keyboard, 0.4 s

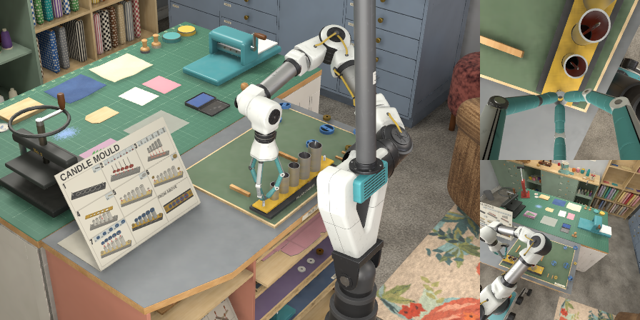R 80 1338 1833, 1 100 0, 65 0 -76, 10, tips 0 -10 199, 11 7 200, -10 6 200. Base. Camera 2275, 0 55 83, 100 -1 0

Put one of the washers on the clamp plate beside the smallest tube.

> f1 x10
